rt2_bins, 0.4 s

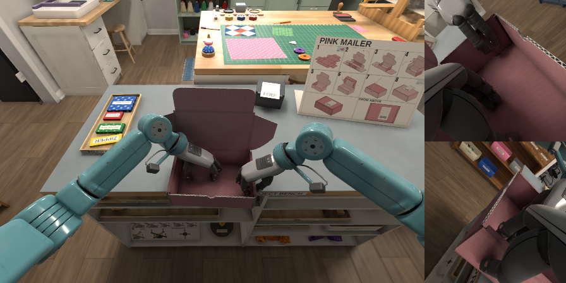R 418 -112 839, 1 0 -100, 5 100 0, 4, tips 17 37 123, 25 55 125, 4 56 124. L 469 32 818, -4 -1 -100, -3 100 -1, 50, tips 15 -14 125, 21 -79 126, 4 -79 125. Base. Head 0 48. Camera 157 -1 1331, 67 0 -74, 0 -100 0

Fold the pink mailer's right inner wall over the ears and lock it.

0 128 128 128 128 128 128 255 128 128 128 128 128 128 128 128 128 133 125 158 127 128 130 119 129 127 128 128 128 128 128 128 128 128 128 128 128 128
